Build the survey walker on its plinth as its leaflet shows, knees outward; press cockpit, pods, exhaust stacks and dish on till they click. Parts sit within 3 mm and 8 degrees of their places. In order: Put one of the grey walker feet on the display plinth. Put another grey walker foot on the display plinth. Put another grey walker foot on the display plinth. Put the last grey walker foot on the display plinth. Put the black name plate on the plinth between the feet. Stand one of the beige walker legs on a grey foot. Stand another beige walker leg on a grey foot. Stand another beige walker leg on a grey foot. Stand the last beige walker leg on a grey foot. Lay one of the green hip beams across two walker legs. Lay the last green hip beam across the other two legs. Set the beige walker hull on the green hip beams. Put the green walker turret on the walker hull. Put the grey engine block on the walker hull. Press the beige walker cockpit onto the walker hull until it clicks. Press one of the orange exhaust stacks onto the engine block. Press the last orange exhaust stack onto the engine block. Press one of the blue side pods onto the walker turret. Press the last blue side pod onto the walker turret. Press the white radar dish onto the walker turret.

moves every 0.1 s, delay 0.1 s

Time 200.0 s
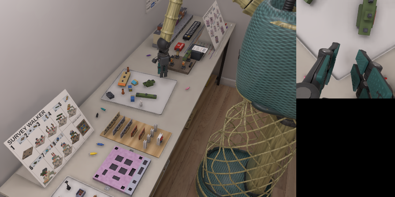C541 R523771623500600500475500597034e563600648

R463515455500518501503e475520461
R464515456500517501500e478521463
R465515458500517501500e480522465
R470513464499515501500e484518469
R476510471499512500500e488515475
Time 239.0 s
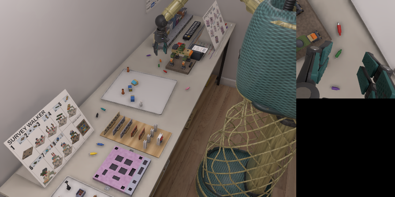C541 R520756670500600500403500476058e610620704

R460524461500535501500e447510467
R461524461500535501500e449513465
R461523463500535501500e452514463
R460523463500535501500e454516461
R460524462500534501497e457518460
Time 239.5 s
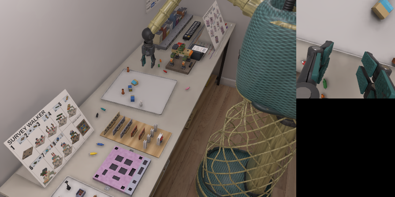C541 R498769649500600500409501541056e580626685

R461524463501534501500e460518458
R464522466501532501500e465519460
R470518471500527501500
R478514480500519501500
R487511489500511501500
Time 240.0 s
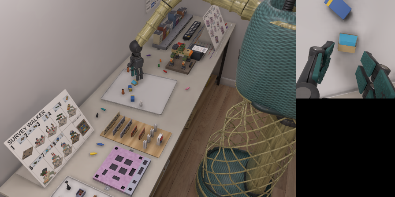C541 R479781631501600500446501584053e560637664

R494507496500506501500
hold
R500500499
R500499500
hold
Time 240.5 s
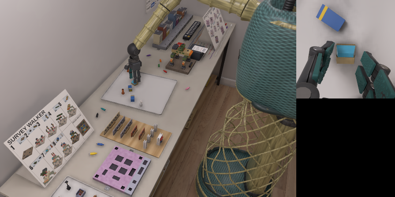C541 R477783629500600500453500588053e556640660

hold
hold
R501500501
hold
hold
hold
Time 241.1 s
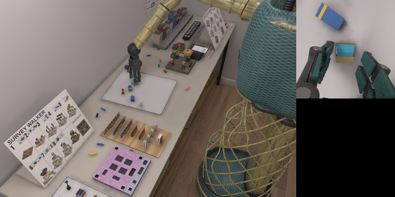C541 R477783629500600500452500588053e556640660

R499500498500490500500
R498501497500481500500
R498508497500482500500
R499515498500488500500e499515501
R500517498500494500500e498517500
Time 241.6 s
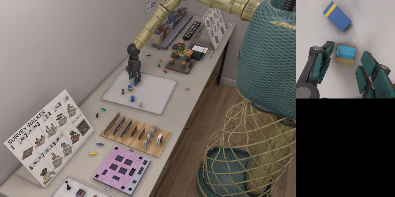C541 R476785629500600500436500577053e556642660

R500515499500498500460
R500508500500500501460
R500502500500500501460
R500500500500500500490
R501499500500500500490
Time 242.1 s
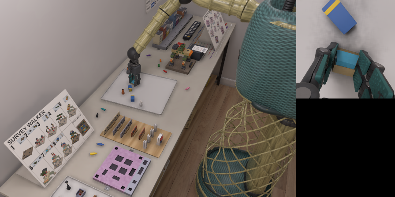C541 R476791628499600500432500573039e556648660

R505490503500498500490
R512480506500494500500
R523474513500487500500
R534474519500481500500e525473531
R541475524500477499500e532474537
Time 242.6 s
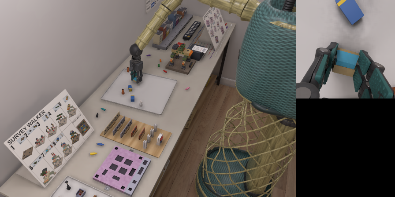C541 R482784631499600500424499565039e560640665

R544476525500475499500
R547475526500473499500
R549474528500473499500
R549474528500473499500e546480537
R549475528500472499500e550482537
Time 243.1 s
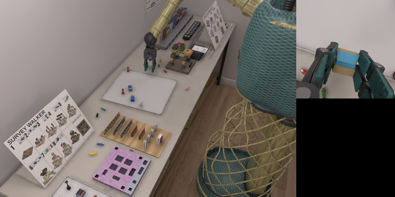C541 R506770645499600500403499523039e579624684

R549475528500472499500e552483534
R549475528500473499500e555484531
R549475528501473499500e558486529
R549474528501472499500e562488528
R548474527500473499500e563491525
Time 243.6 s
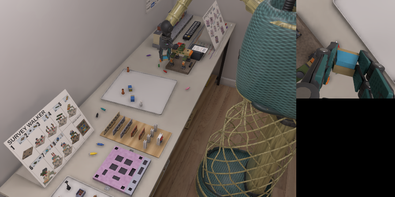C541 R533756660498600500404498472039e610615702

R546476526500474498500e564495522
R543479525501475498500e562500519
R540481523501477499500
R538484521501479499500
R537488520501480499500
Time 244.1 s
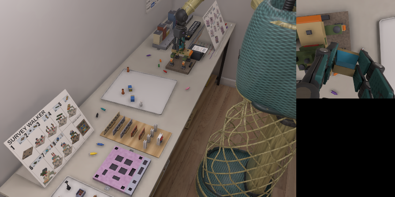C541 R557744674498600500428499431039e645613714

R533495519500481499500e550516509
R529503517500483498500e542520508
R520513512501488499500
R511519507501493499500
R505519503
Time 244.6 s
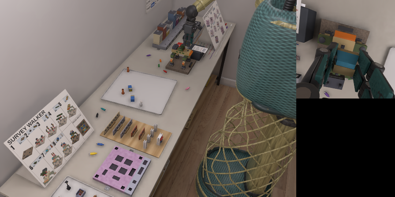C541 R574743683499600500454499411039e670622718

R501516500
R501512499
R501508500e497505501
R500504500
hold
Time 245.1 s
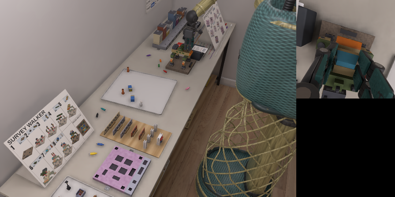C541 R575752684500600500456500410039e666623718

hold
R499499498
hold
R501500500
R501501500500500501500
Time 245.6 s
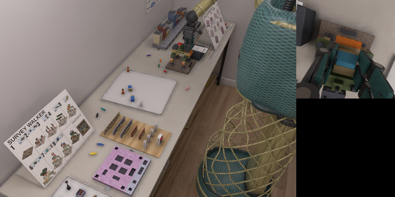C541 R575752684500600500456500410039e665623719

R500503499
R500504499501500501500
R500506499
R500508499
R500509499
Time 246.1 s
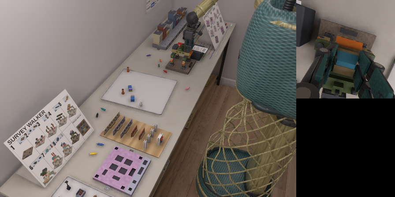C541 R575754684498600501456500410039e665624719

R500510499
R500513499e496506502
R501513499e495507501
R500512499e496505501
R500506500
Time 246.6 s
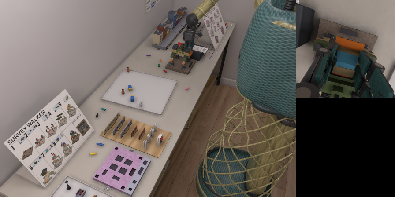C541 R575756684498600502456501410040e663625719

R500500499499499500500
R500496499
R500493499
R501494499
R501496499
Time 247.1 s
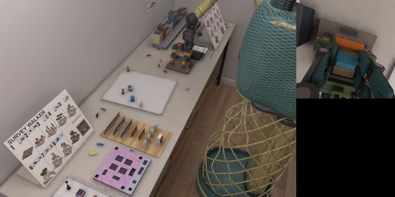C541 R575756684499600501456500410039e664624719

hold
hold
R499502499
R500505499500500500510
R500503499500500500508
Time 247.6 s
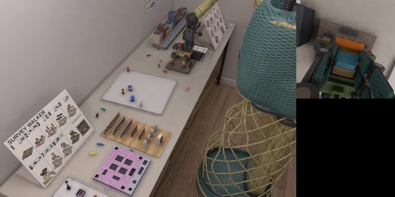C541 R575756684499600501456500410039e663624719

hold
hold
R501498499
R500489499e511501501
R499477499
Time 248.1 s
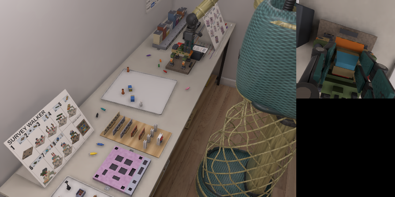C541 R575756684499600501456500410048e664624719

R495466499500502500500
R489462497500504500497e506485496
R474473494500509500500e480482494
R460488491500515500496e452478491
R451501490500518499500e438481489
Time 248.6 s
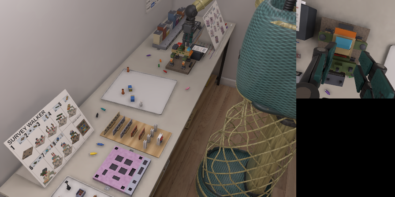C541 R569741683498600501450499414045e666619717

R449510490500518500500e434489487
R450515489500518501500e436496486
R451517489499518501496e440501485
R449519489499519501500e441505483
R445520488500520501500e440509480
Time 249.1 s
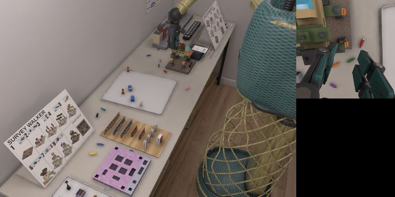C541 R543746678500600501424500435039e631613710

R444520487500520501500e441512478
R444520487500520501495e445515477
R446520489500521501500e449517476
R446521489500521501500e451521475
R445521489500520501500
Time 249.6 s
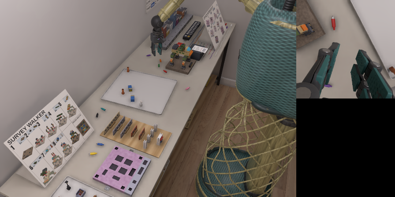C541 R513757672500600500405500468034e600620698

R444521489500520501496
R444521488500521501500
R445520488501521501500e460530469
R447519489501519502500
R451519490500518502497
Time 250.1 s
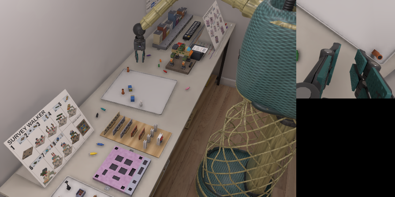C541 R483768666501600500400501506030e575634682

R458518491500516501500
R466519493501513501500
R477517495501508501500
R489513498501504501500
R496507500
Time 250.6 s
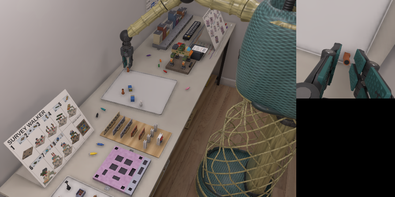C541 R462778662501600499405501532027e560650668

hold
R500501500
hold
hold
R500504500
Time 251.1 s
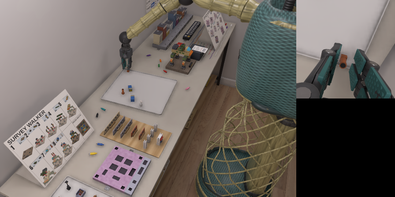C541 R461780662500600500406500533027e559652666

R500511500
R500517500
R500519500
R500518500e500517499
R500514500500500501473
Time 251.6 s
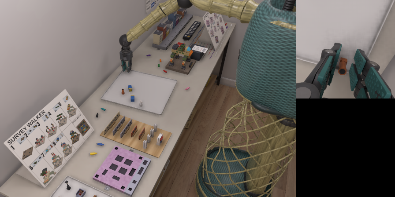C541 R461786662500600500406500533027e558657665

R500509500
hold
hold
hold
R502492500
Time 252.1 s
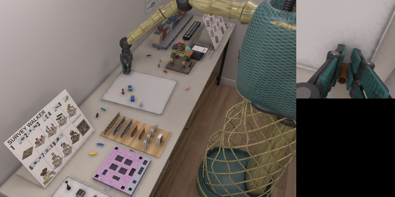C541 R461791662499600500406499533014e558661665

R505481501
R515469506500501500500
R530462511
R542462515499502499500
R548468516499502499500e533457533
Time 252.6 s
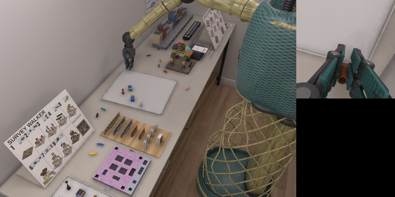C541 R468779664498600501406498534014e564647672

R549475517e534464531
R546480517500502499500e533470527
R548481517
R552479519500502499500
R555477520500502499500
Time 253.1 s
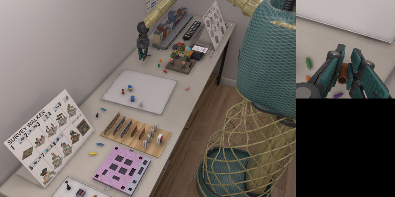C541 R493765673498600500407498537014e582626687

R556478520500502498500e546473524
R554479520500502498500
R551480519500502499500
R547481517500502499500
R543483515500502498500e541486515
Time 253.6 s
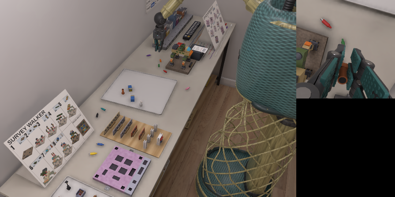C541 R525752685498600501409498541014e612609701

R538485513e539490514
R535487513500501499500
R531489512
R528491510500501499500
R523496508
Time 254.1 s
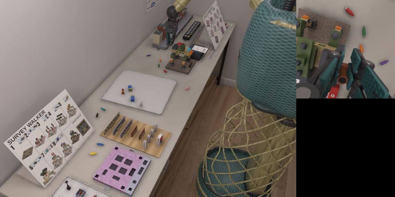C541 R543746692498600500409498543014e629604706

R519500507501501499500
R513504504e511502504
R507507502500501500500e505505504
R503506501
hold
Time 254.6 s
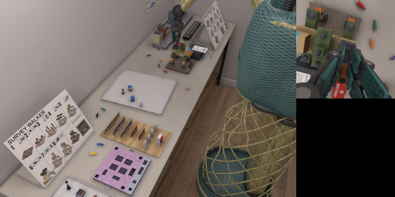C541 R552747695499600500410499544014e637604708

hold
hold
hold
hold
hold
R499499498
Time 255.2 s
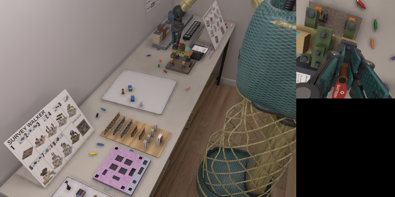C541 R552747695499600501410499544014e637604708

hold
hold
hold
R500502500
R501504501
R501505501
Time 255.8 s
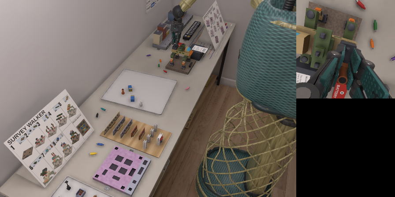C541 R552747695499600501410499544014e636604708

R500505500
R500507499
R500509499
R500511499
R500512499
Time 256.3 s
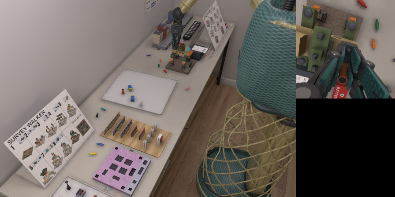C541 R552751695499600501410499544014e634606708

R500512499
hold
R500506499e504507503
R500501499e508505504
R500498499
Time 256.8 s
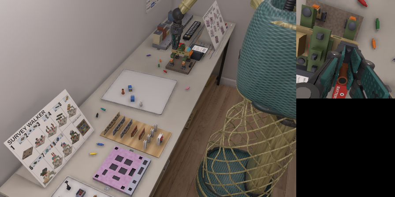C541 R552751695499600502410499544014e633606708

R500496499
hold
R500497499
hold
hold
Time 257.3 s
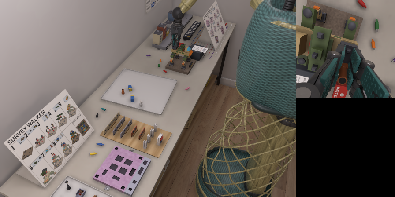C541 R552750695499600501410499544014e635606708

R500502499
R500503499500500500510
R500502499500500500508
hold
hold
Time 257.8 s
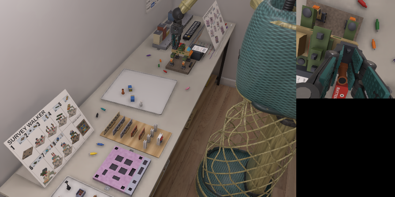C541 R552751695499600501410499544024e635606709

R500498499
R500488499
R499476498
R495463493e513484496
R487458486e506482493
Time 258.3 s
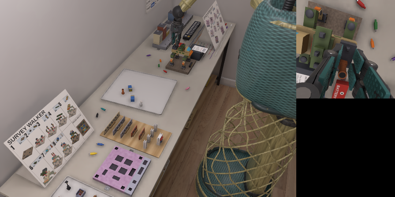C541 R552746695499600500410499544022e637604708

R474473473500501499500e481485487
R463494462500503499500e455491481
R458510458500503499500e444497479
R458515458500503500500e442502477
R460518458500503501500e444507476
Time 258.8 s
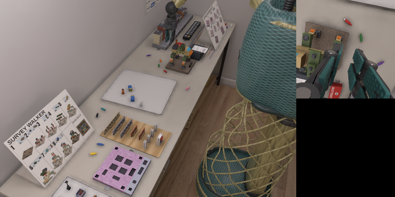C541 R537736680500600501412500547022e623597700

R461519458500503501503e446510475
R460519459e448512474
R459520458499502501500e450514472
R459520457499503501500e452517471
R460520458500503501500e455519470
